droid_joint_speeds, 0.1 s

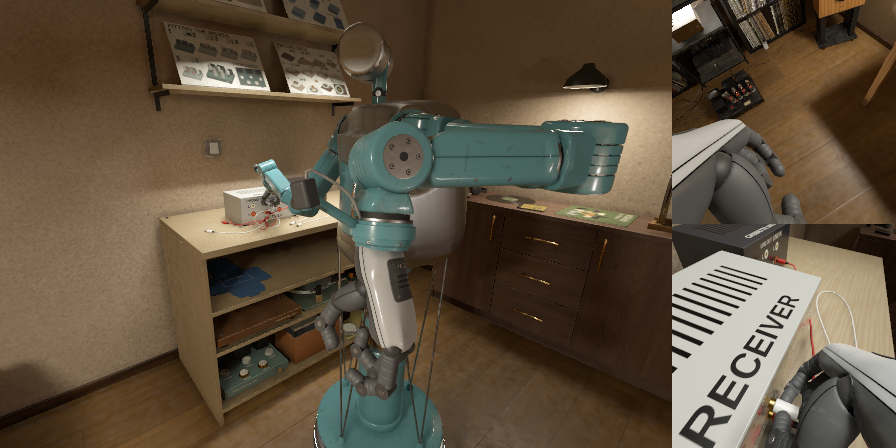R joints 33 7 60 97 138 91 -84, 313 -655 899, 45 -31 -84, -86 -39 -32, 1, tips 16 35 105, 19 56 107, 6 45 63. L joints 100 106 -94 106 -103 84 -56, 335 595 1028, 43 -33 -84, 38 -78 50, 13, tips 17 -27 106, 17 -66 108, 6 -44 74. Torso joints 346. Base. Camera 421 883 1276, -26 -92 -29, -96 27 1

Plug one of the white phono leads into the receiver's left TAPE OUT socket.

[-0.05, -0.11, -0.01, 0.18, -0.02, 0.05, -0.03, 1.00, 0.000, 0.000, 0.000, 0.000, 0.000, 0.000, 0.000, 0.000, 0.000, 0.00, 0.00, 0.00, -0.01, 0.00, -0.01, -0.01, 0.87, 0.000, 0.000, 0.000, 0.000, 0.000, 0.000, 0.000, 0.000, 0.000, 0.000, 0.000, 0.000, 0.00]
